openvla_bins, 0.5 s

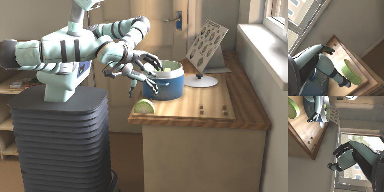R 40 -89 1090, 77 62 12, 35 -59 73, 31, tips 13 18 105, 18 61 105, 3 62 106. L -3 -6 1336, 19 92 35, -97 12 21, 81, tips 13 16 100, 18 -95 101, 3 -96 102. Base. Camera 589, -3 -93 -37

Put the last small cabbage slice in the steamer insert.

128 128 128 128 128 128 97 128 128 128 128 128 128 128 128 128 127 138 132 128 128 128 254 128 128 128 128 128 128 128 128 128 128 128 128
